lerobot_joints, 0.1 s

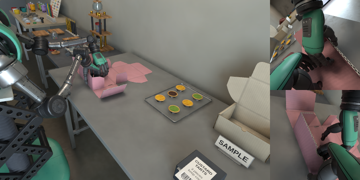R joints 33 13 -38 108 23 -92 11, 462 -14 21, -14 -10 -98, 82 55 -17, 43, tips 13 17 124, 21 75 124, 4 75 125, -13 78 122, -27 79 110. L joints 55 18 -42 76 71 -81 -54, 544 24 29, 1 0 -100, -2 100 0, 41, tips 15 -21 124, 21 -77 125, 4 -77 125, -12 -78 122, -28 -80 109. Torso joints 217. Base. Camera 118 -959 594, 50 68 -54, 82 -56 5
{"right_j1.pos": 33.4, "right_j2.pos": 13.5, "right_j3.pos": -37.6, "right_j4.pos": 108.5, "right_j5.pos": 22.8, "right_j6.pos": -91.5, "right_j7.pos": 10.8, "right_grip.pos": 45, "right_thumb_x.pos": 13.2, "right_thumb_y.pos": 16.7, "right_thumb_z.pos": 124.2, "right_index_x.pos": 21.4, "right_index_y.pos": 74.8, "right_index_z.pos": 124.5, "right_middle_x.pos": 4.1, "right_middle_y.pos": 75.0, "right_middle_z.pos": 124.9, "right_ring_x.pos": -12.6, "right_ring_y.pos": 77.6, "right_ring_z.pos": 121.8, "right_little_x.pos": -27.4, "right_little_y.pos": 79.3, "right_little_z.pos": 109.7, "left_j1.pos": 55.4, "left_j2.pos": 18.1, "left_j3.pos": -42.1, "left_j4.pos": 75.6, "left_j5.pos": 71.2, "left_j6.pos": -80.5, "left_j7.pos": -54.4, "left_grip.pos": 42, "left_thumb_x.pos": 15.1, "left_thumb_y.pos": -21.3, "left_thumb_z.pos": 123.9, "left_index_x.pos": 21.0, "left_index_y.pos": -76.7, "left_index_z.pos": 125.4, "left_middle_x.pos": 4.4, "left_middle_y.pos": -77.2, "left_middle_z.pos": 125.3, "left_ring_x.pos": -12.4, "left_ring_y.pos": -77.9, "left_ring_z.pos": 121.7, "left_little_x.pos": -27.5, "left_little_y.pos": -80.3, "left_little_z.pos": 109.3, "t1.pos": 216.9, "forward.pos": 0.0, "left.pos": 0.0, "turn_left.pos": 0.0}

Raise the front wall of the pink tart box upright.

{"right_j1.pos": 33.6, "right_j2.pos": 13.1, "right_j3.pos": -37.8, "right_j4.pos": 105.6, "right_j5.pos": 23.4, "right_j6.pos": -91.3, "right_j7.pos": 10.0, "right_grip.pos": 45, "right_thumb_x.pos": 14.2, "right_thumb_y.pos": 19.5, "right_thumb_z.pos": 123.9, "right_index_x.pos": 20.7, "right_index_y.pos": 77.4, "right_index_z.pos": 125.6, "right_middle_x.pos": 4.1, "right_middle_y.pos": 78.0, "right_middle_z.pos": 124.8, "right_ring_x.pos": -12.9, "right_ring_y.pos": 78.1, "right_ring_z.pos": 121.8, "right_little_x.pos": -27.3, "right_little_y.pos": 79.5, "right_little_z.pos": 109.7, "left_j1.pos": 56.9, "left_j2.pos": 17.8, "left_j3.pos": -41.6, "left_j4.pos": 75.4, "left_j5.pos": 71.8, "left_j6.pos": -81.9, "left_j7.pos": -53.9, "left_grip.pos": 46, "left_thumb_x.pos": 15.1, "left_thumb_y.pos": -16.3, "left_thumb_z.pos": 124.9, "left_index_x.pos": 21.4, "left_index_y.pos": -75.1, "left_index_z.pos": 125.4, "left_middle_x.pos": 4.4, "left_middle_y.pos": -77.2, "left_middle_z.pos": 125.3, "left_ring_x.pos": -12.5, "left_ring_y.pos": -78.5, "left_ring_z.pos": 121.6, "left_little_x.pos": -27.5, "left_little_y.pos": -80.1, "left_little_z.pos": 109.3, "t1.pos": 216.2, "forward.pos": -0.2, "left.pos": -0.1, "turn_left.pos": 0.0}
